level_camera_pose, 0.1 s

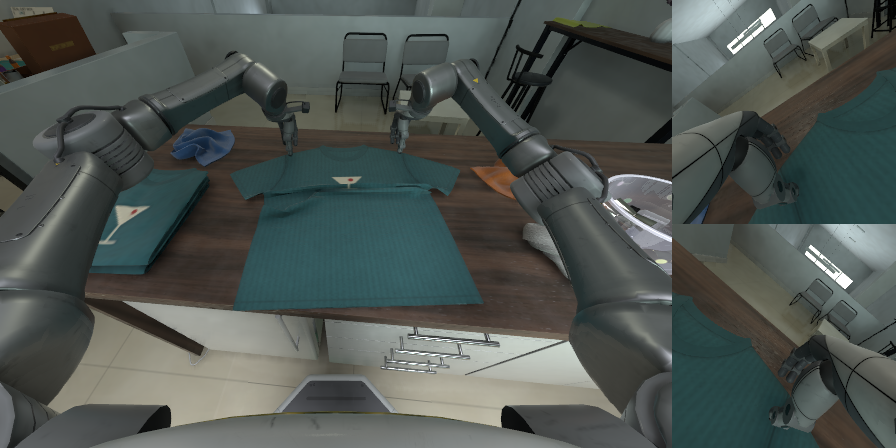R 205 390 691, 0 100 -1, -4 1 100, 45, tips 14 21 134, 25 82 135, 6 82 135, -11 82 131. L -146 391 679, 0 100 -1, 3 -1 -100, 45, tips 14 -20 134, 25 -81 135, 6 -81 135, -11 -82 131. Base. Head 0 49. Camera 1293, 0 75 66, 100 0 0
R551597423500600499496501600045t500500500i500500500m500500500r500500500 L463598420500600499503499400045t500500500i500500500m500500500r500500500 B500500500 E500500

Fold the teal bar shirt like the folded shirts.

R551597424500600500496500600045 L464598421500600500503500400045
